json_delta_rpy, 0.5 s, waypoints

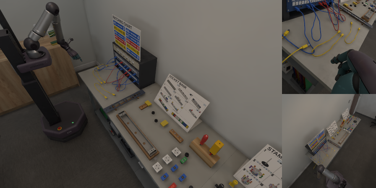R 405 76 918, 25 8 -97, 32 -95 0, 71, tips 15 -12 123, 16 105 124, 6 44 74, -10 40 66, -21 39 60. Base. Camera 152 -1533 1842, 41 58 -70, 83 -55 2

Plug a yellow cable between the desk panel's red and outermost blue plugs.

{"arm": {"position": {"x": 0.1, "y": -0.5, "z": -62.0}, "thumb": {"thumb_x": -0.2, "thumb_y": 0.8, "thumb_z": 0.5}, "index": {"index_x": 0.1, "index_y": 0.0, "index_z": -0.2}, "middle": {"middle_x": -0.2, "middle_y": -0.3, "middle_z": 0.7}, "ring": {"ring_x": -0.1, "ring_y": -0.1, "ring_z": -0.2}, "little": {"little_x": 0.2, "little_y": 0.0, "little_z": 0.0}}, "base": {"forward": 0.0, "left": 0.3, "turn_left": 0.0}}
